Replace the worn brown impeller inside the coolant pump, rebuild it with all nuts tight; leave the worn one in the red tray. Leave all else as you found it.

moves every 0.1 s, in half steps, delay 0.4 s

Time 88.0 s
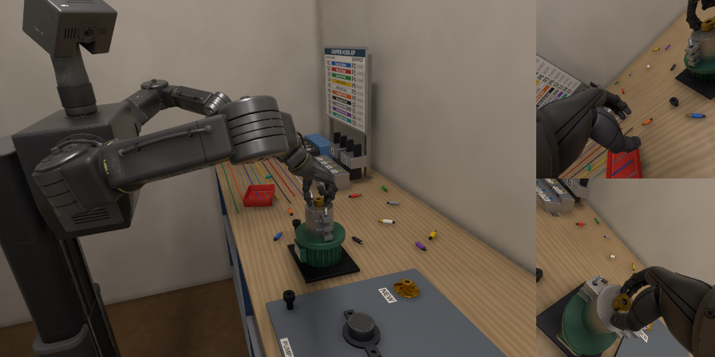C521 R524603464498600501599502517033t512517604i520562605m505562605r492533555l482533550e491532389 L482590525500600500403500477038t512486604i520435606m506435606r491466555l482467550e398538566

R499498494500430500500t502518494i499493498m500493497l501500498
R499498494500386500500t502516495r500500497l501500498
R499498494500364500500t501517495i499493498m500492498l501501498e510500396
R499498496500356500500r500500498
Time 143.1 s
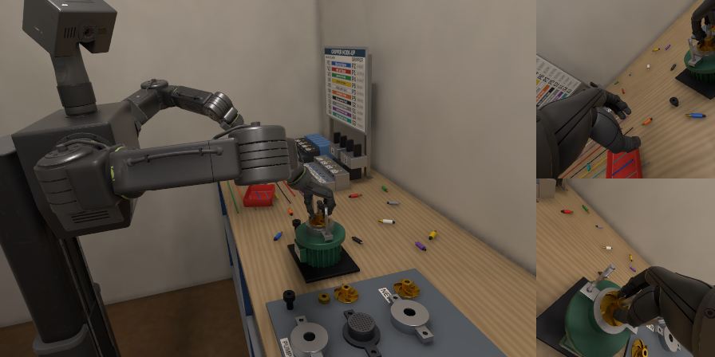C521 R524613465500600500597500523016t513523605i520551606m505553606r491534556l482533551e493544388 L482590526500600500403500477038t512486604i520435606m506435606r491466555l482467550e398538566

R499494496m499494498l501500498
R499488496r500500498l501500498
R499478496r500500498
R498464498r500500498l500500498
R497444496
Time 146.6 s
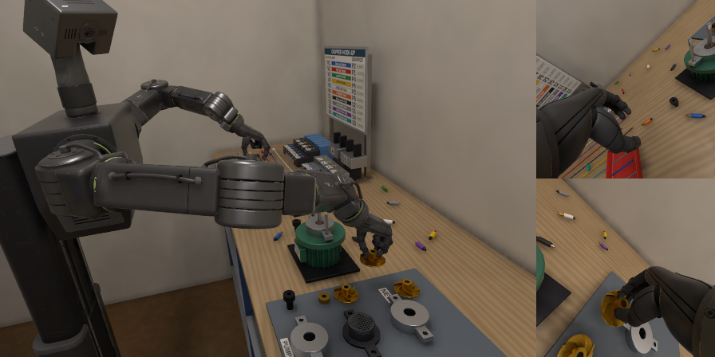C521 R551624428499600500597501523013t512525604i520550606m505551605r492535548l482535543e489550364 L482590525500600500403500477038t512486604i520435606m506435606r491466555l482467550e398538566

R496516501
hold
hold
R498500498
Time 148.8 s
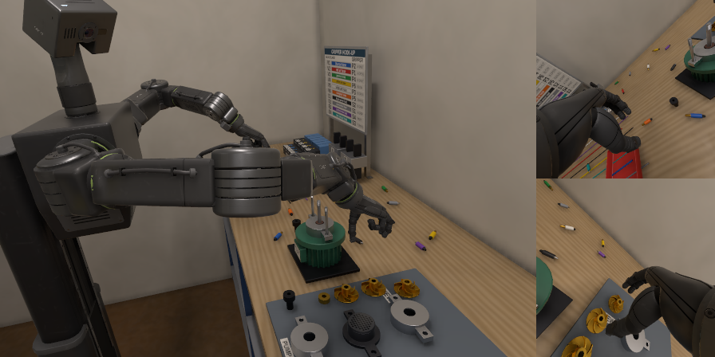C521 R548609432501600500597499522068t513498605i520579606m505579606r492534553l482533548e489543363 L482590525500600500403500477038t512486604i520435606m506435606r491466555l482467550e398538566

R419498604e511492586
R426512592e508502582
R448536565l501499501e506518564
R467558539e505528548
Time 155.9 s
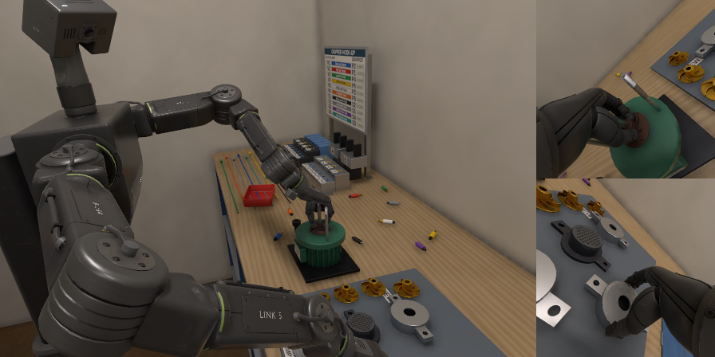C521 R529642361500600500597500523069t512500605i521581606m505581606r492536547l481535543e456553321 L524620464500600500403500477014t513474604i520449605m505446605r492466554l482467549e464544517

L498406500t501488496i499505498m499507497r500500498l500500498e489446508
L496398501t501487496i499506498r500500498l500500498e487438507
L496402503t501485496m500508497r500500498
L496420501r500499498l500499499
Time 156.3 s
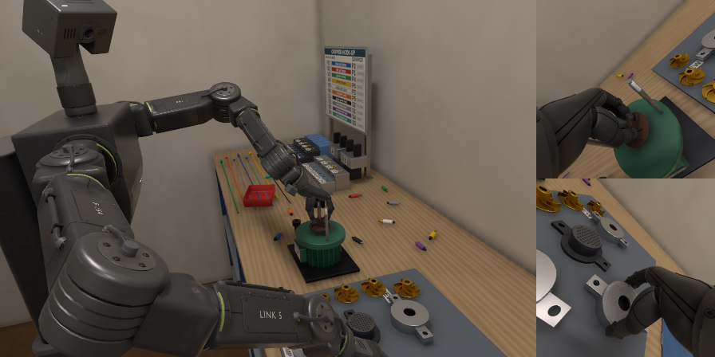C521 R529642361500600500597500523069t512500605i521581606m505581606r492536547l481535543e456553321 L524616464500600500403500477014t513474604i520449605m506446606r492466552l483467547e463542518

L498444502l500499499
L498466502t501486495
hold
Lr499499499l500499499
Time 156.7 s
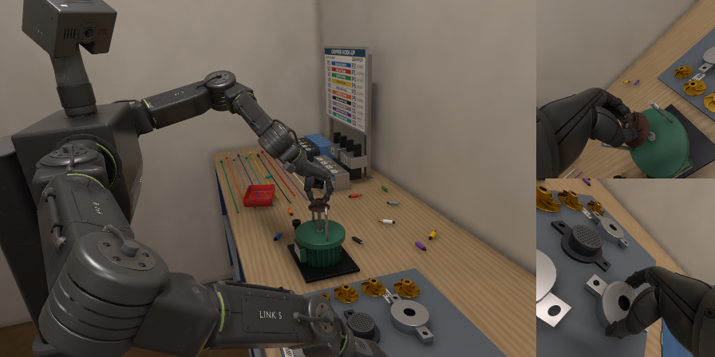C521 R529642361500600500597500523069t512500605i520581606m505581606r492536547l481536543e456553321 L524599464500600500403500477013t513473604i520449605m505446605r492467549l482467545e461531520

hold
hold
hold
hold
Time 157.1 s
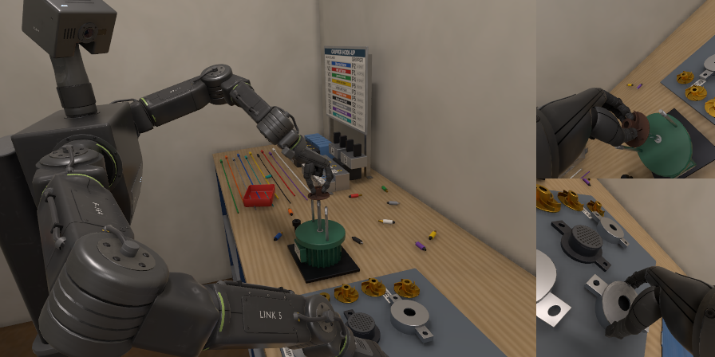C521 R529642361500600500597500523069t512500605i520581606m505581606r492536547l481536543e456553321 L524594464500600500403500477013t513473604i520449605m506446606r492466548l482466544e460529521

L497500505
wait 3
Rt504530498
hold
hold
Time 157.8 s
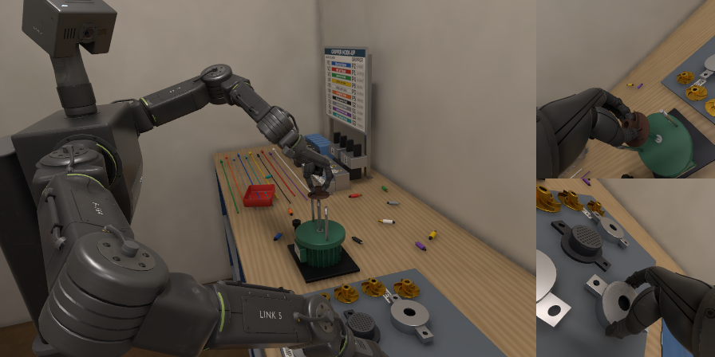C521 R529642361500600500597500523069t512500605i520581606m505581606r492536547l481536543e456553321 L524594465500600500403500477013t513473604i520449605m506446606r491465547l482465543e460529521

Rt502515500i499492501m500493500 L493492507
R498496502t499500500i500499500m500500501 L489486518
R498486502t500499500i500501500m500501500 L481484540
R498474502t500499500i500502500m500502500 L470486565
R499454506t500499500i500502500 L459490592e450490575
R505440515t500499500i500503500m500503500 L449494612e434490588
R522440540t500493499i500505499m500506500r500499503l501498502 L445496623e423498595
R540450568t500502500i500498500m500498499r500498509l501497507 L442500628e413504595
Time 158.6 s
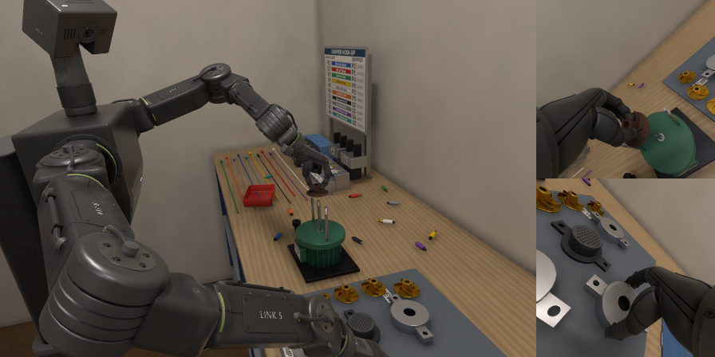C521 R529641361500600500597500523072t512497604i520582605m505582606r492536547l481536543e456553321 L523593467500600500403500477013t513473604i520449605m506446606r491465547l482465543e459528523

R557468593t501512500i500489500m500490499r500498508 L442502630e406510590
R566482609t501514501i500487501m500489500 L444506631m499509496r500499499e399514585
R570492617t500513500i500489500m500488500 L442508632e395520578
R570496619t500513500i500489500m500488500 L442508632e390524571
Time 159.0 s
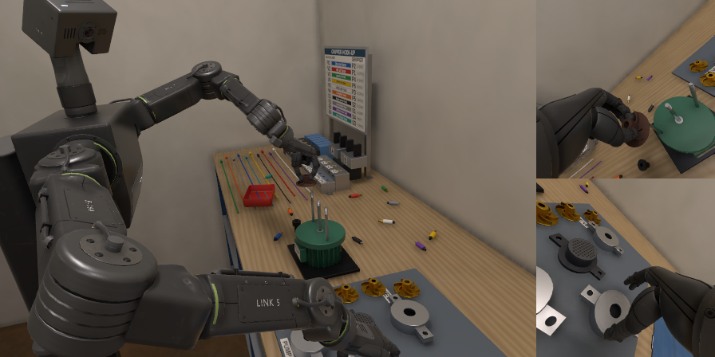C521 R530633363500600500597500523079t512494604i520586605m505586606r492536548l481535543e455551320 L517591483501600500403501477013t513473604i520449605m506446606r491465547l482465543e449527537

R572496618i500490500m500488500 L440512630e390528560
R572496618t500504500i500496500m500495500 L440514628
R572496618t500502500i500495500m500495500 L441520626
R572498618t500505499i499496499m500497499 L443524625
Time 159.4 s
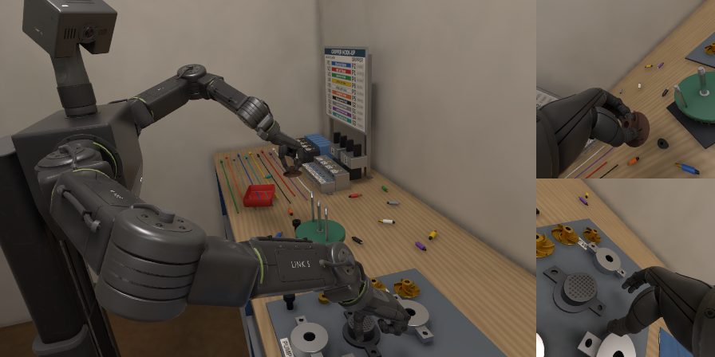C521 R541630379499600500597501523055t513507605i520573606m505575605r492534555l482532550e468550330 L508592505501600500403500477013t513473604i520449605m505446605r491464547l482465543e433529552

R572500618t500501500i500497500m500498500 L445530625
R569504615t500505499i500496499m500497499 L445536623
R561516600t500499500i500501500m500500501 L444544621
R548528580i500501500 L446552617
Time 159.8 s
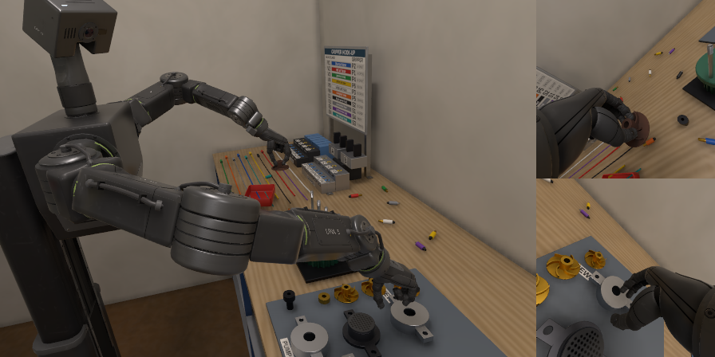C521 R555629401499600500597501523035t513516604i520563606m505563605r492534555l482532550e484552351 L498595528500600500403500477013t513473604i520449605m505446605r491464547l482465543e409536564

R530532551 L449562612
R516530528 L451572605
R505522507 L454582597
L458588588
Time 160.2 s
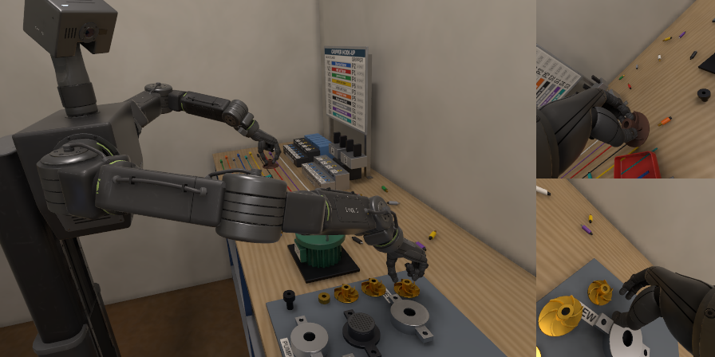C521 R567631419499600500597501523030t513519604i520561605m505561605r492534555l482532550e491558371 L490602549500600500403500477013t513473604i520449605m505446605r491464547l482465543e394544566

L465588572t500487496
L474582554
L484564532
L491546514
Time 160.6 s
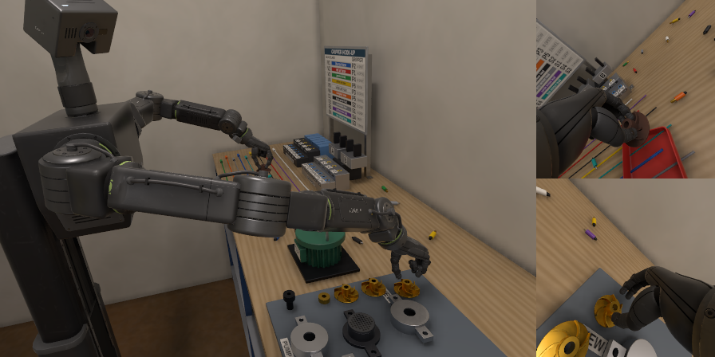C521 R570635424499600500597501523032t513518604i520562605m505562606r492534555l482532550e491561378 L484612565500600499403500477013t513473604i520449605m505446605r491464547l482465543e388547566

L494524503
hold
hold
hold
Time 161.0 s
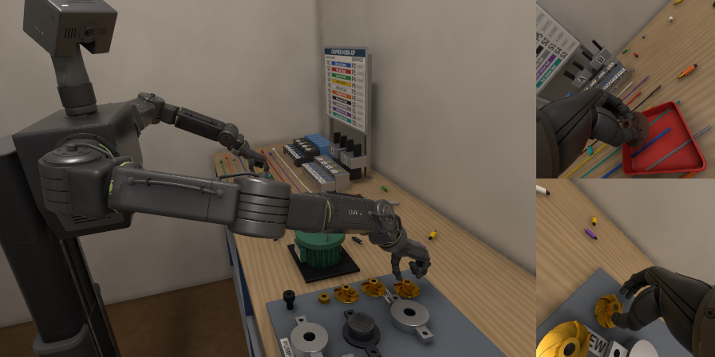C521 R570636424500600500597500523032t513518604i520562605m505562606r492534555l482532550e491562378 L479627576500600500403500477013t513473604i520449605m505446605r491464547l482465543e390549566

R498498498
hold
L501496496
L501496494
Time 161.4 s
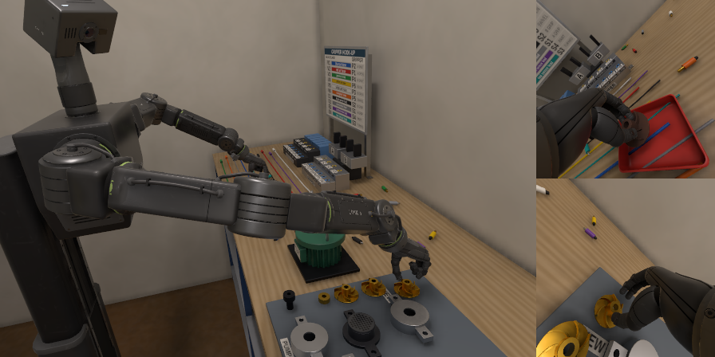C521 R570636424500600500597500523032t513518604i520562605m505562606r492534555l482532550e491562378 L479630576500600500403500477013t513473604i520449605m505446605r491464547l482465543e390550566

L500496492
hold
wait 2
R497504496 L498506498
R497510496 L498518498e514510497
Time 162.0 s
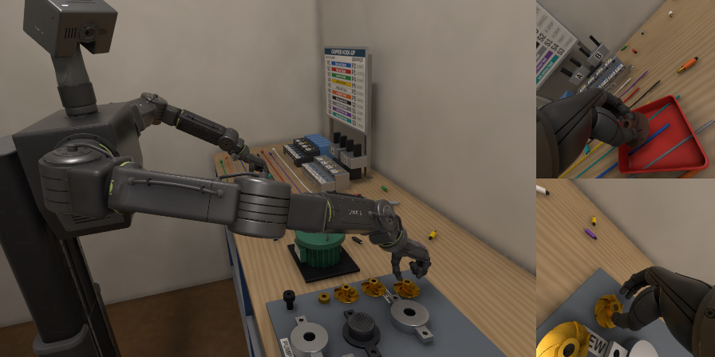C521 R570636424500600500597500523032t513518604i520562605m505562606r492534555l482532550e491562378 L479630576500600500403500477013t513473604i520449605m505446605r491464547l482465543e390550566

R497520496 L500538498
R497526496t500502500i500497500m500496499 L499554496
R497526496t500504500i500495500m500494499 L497556496
R497520496m500494500 L497548496
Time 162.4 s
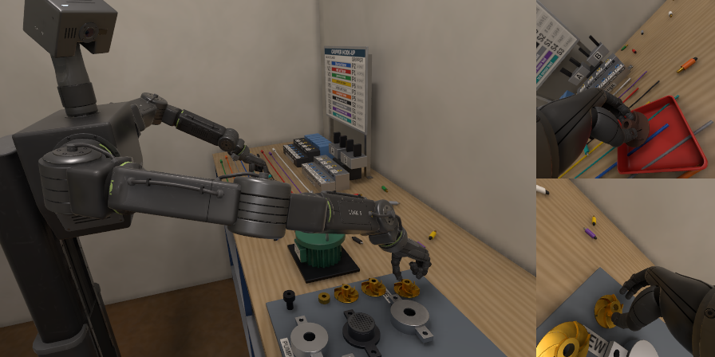C521 R570637424500600500597500523032t513518604i520562605m505562606r492534555l482532550e491562378 L479631576500600500403500477013t513473604i520449605m505446605r491464547l482465543e391550566

R498510498t500503500i500495500m500495500 L498534498
Rt500503500i500495500m500495500 L499522496
Ri500495500m500495500 L497512496
Rt500498500i500495500m500495500 Lt500490497i499505499m500506498
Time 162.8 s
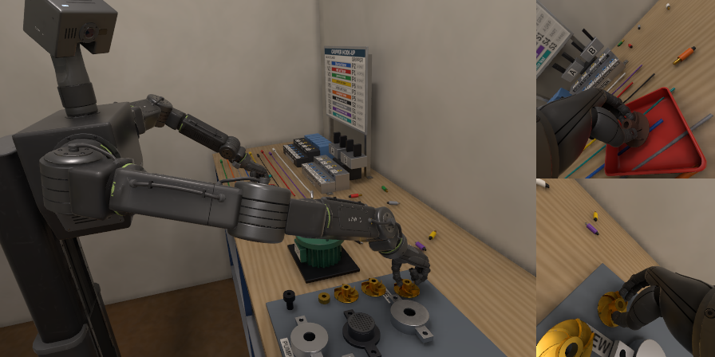C521 R570641424500600500597500523024t513521604i520557605m505557605r492534555l482532550e490565380 L479640576500600500403500477013t513473604i520449605m505446605r491464547l482465543e395552566

Ri500495500m500496500 L498498498t500497499i500502499m500502499
Rt500504499i500499499m500499499 L500494498t500501500i500499500m500499500
Rt501511498i499497498m500497498r500500498l500501499 L498484498t500501500m500499500
Rt501516497i499495498m500495497l501500498 L497474496t500501500i500498500m500498500
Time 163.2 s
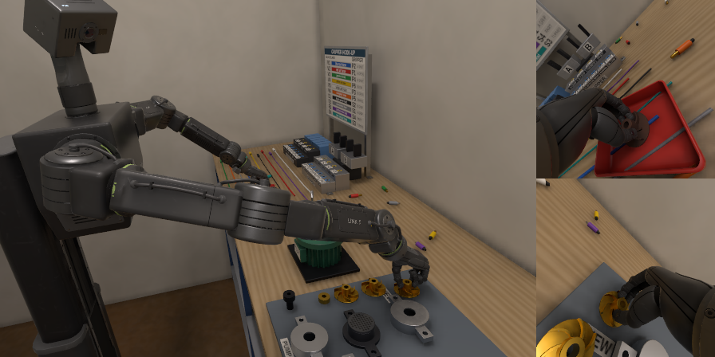C521 R570641424500600500597500523017t513522604i520552605m505551605r492534555l482532550e490566380 L479643576500600500403500477013t513473604i520449605m505446605r491464547l482465543e397553566

R495494497r500500497l501500498 L499452494t500502500i500497500m500498500
R497486496t501514496i499493498m500493497l501500498 L500430488t500506500i500494500m500495500r500501501l500500501
R497472496t501513496i498492497r500500498l500500498e505478495 L502410467t500507500i500493500m500494500l501502502
R498452498r500500498l500500498 L501400445i500494500m500496500r500500504l500502504
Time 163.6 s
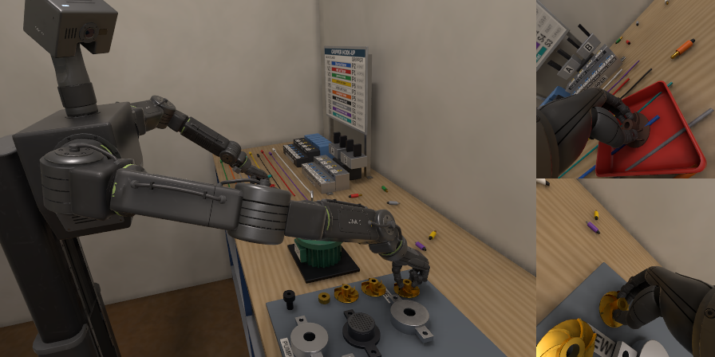C521 R570641424500600500597500523015t513523604i520550605m505550605r492534554l482533549e490566380 L479642576500600500403500477017t513475605i520448605m505445605r491464547l482465543e396553566

R492424502r500500498l500500498 L503398422r500501503l500501503
R487400505 L504402405r500501506
R480382510i499493498r500500498l500501498 L506408395l501500501
R471372520e502422469 L507412391r500500504l501500501
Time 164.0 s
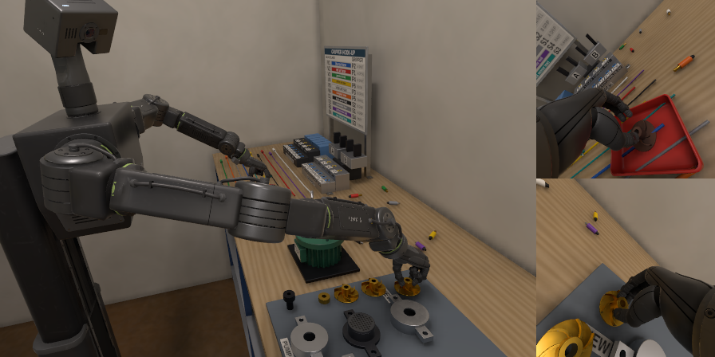C521 R570639424500600500597500523013t513524604i520550605m505550605r492534552l483533547e490564379 L479631573500600500403500477028t512481605i520441605m505439605r492465548l482466544e391551566

R463370530 L507414389r500500502l500500501
R452372538r500501499l500501499 L507414389l500500501
R440382547 L507414389l500500501
R428394557 L507416391l500500501
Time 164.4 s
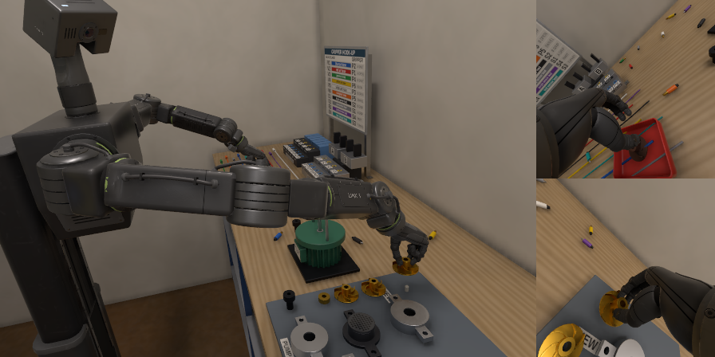C521 R568621426500600500597500523013t513524604i520550605m505550605r492534549l482534544e491552373 L480614556500600500403500477032t512483604i520439605m505438605r492466554l482467547e386549566

R415414568r499501499e496442509 L505424401l500500501e551472500
R407430577e498452521 L504436416l500500501
R400452583e501460535 L502452438l501500501
R395468588e503470544 L500468457
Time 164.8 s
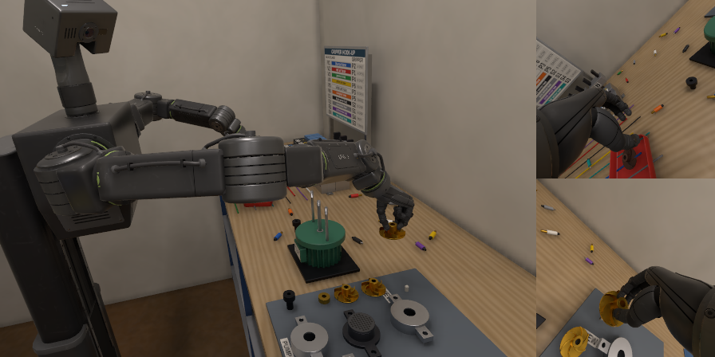C521 R561604432501600500597499523013t513524604i520550605m505550605r492534548l482535543e491543370 L481601541500600500403500477032t512483604i520439605m505438605r492466555l482467548e388548566

R393482590e502474551 L499482476
R393490590
R404498580
R417504567
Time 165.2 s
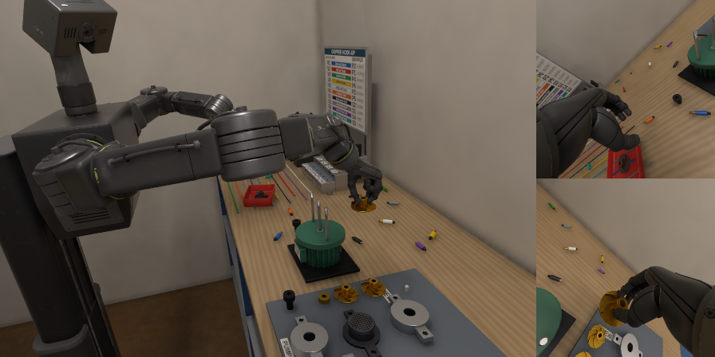C521 R547593444501600500597499523013t513524604i520550605m505550605r491535548l482535543e490534371 L482591528500600500403500477032t512483604i520439605m505438605r492466556l482467549e396544566

R440510547
R461512528
R480508512
hold
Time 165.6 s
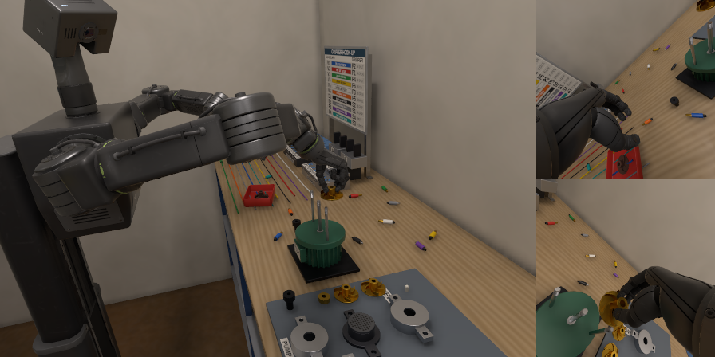C521 R531592459500600500597500523013t513524604i520550605m505550605r491535548l482535543e491531380 L482590526500600500403500477032t512483604i520439605m505438605r492466556l482467550e398543566

R496500499
hold
hold
hold
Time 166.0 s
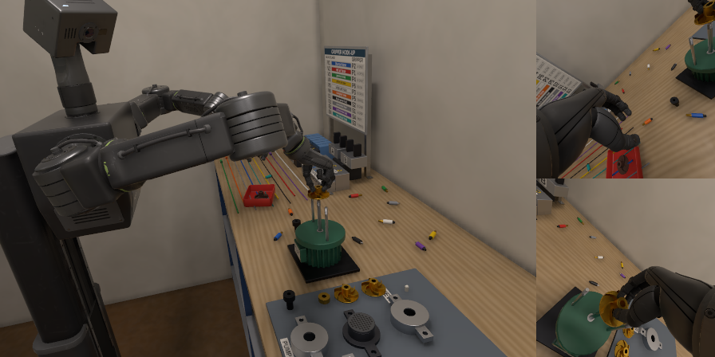C521 R525594464500600500597500523013t513524604i520550605m505550605r491535548l482535543e491531385 L482590526500600500403500477032t512483604i520439605m505438605r492466556l482467550e398543566

R498502498
R500506498
R500512498
R499516496
R497522496
R497528496e503514504
R497542496e504520507
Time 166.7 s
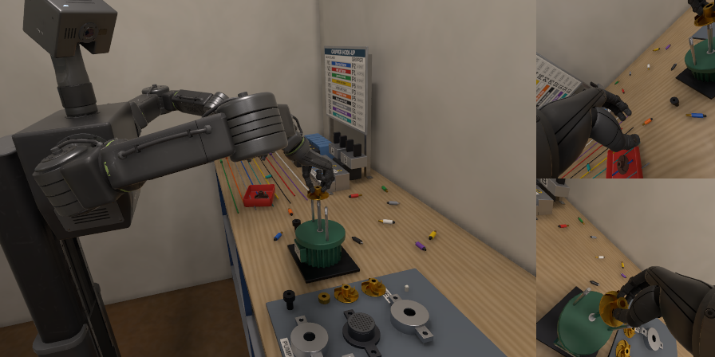C521 R525595465500600500597500523013t513524604i520550605m505550605r491535548l482535543e491532386 L482590526500600500403500477032t512483604i520439605m505438605r492466556l482467550e398543566

R497558496e504528511
R498576498e505538515
R498586498
R498582498
